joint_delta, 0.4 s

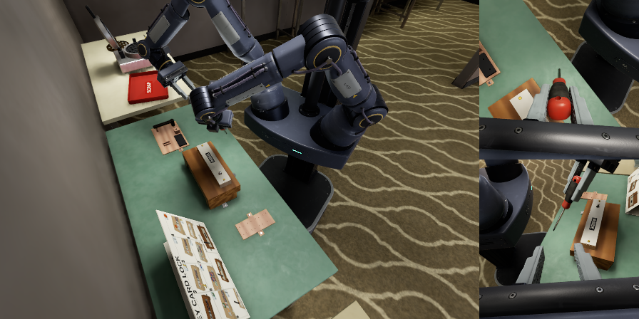R joints 21 23 -44 97 31 102 20, 289 -376 250, 1 85 -53, 100 -2 -1, 41. L joints -44 57 -2 75 20 74 63, 332 -188 213, -50 -24 -83, -43 90 0, 26. Torso joints 435. Base. Camera 805 262 783, -51 -40 -76, -60 80 -1

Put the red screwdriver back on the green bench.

R409474532610545387563500 L626385568787796164510475 B500500500
